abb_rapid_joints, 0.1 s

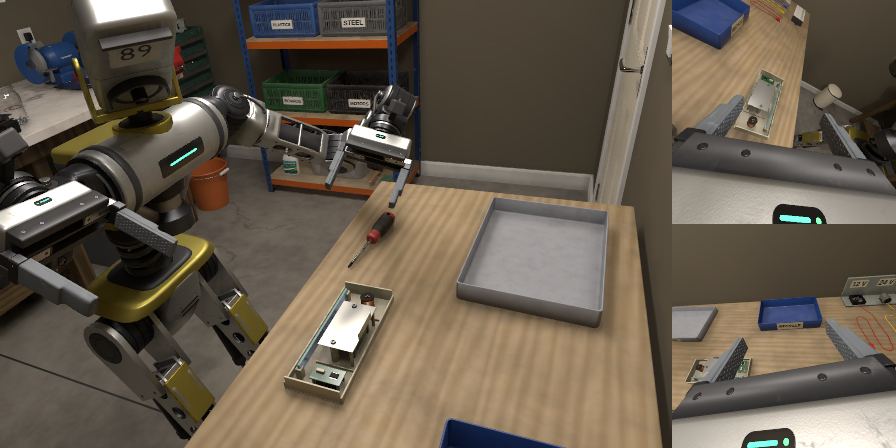R joints 83 120 -43 143 -88 53 27, 342 -359 345, 91 2 -42, 9 -99 14, 110. L joints 44 38 -22 108 -72 84 -24, 411 90 211, -5 -89 -46, -97 -7 24, 107. Torso joints 388. Base. Camera 719 -640 622, -38 77 -51, 91 39 -10
T_ROB_R: MoveAbsJ [82.9,120.1,-43.5,142.9,-88.0,52.8,26.5], vmax, fine, tool0;
T_ROB_R: g_MoveTo 110.0;
T_ROB_L: MoveAbsJ [43.8,38.2,-21.8,108.4,-72.3,84.3,-24.5], vmax, fine, tool0;
T_ROB_L: g_MoveTo 107.3;
Set_torso [387.9];
Set_base [0.0,0.0,0.0];

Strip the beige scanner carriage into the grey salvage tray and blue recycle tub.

T_ROB_L: MoveAbsJ [46.5,38.6,-26.1,111.2,-78.5,82.7,-14.3], vmax, fine, tool0;
T_ROB_L: g_MoveTo 76.2;
Set_base [0.2,0.0,0.0];
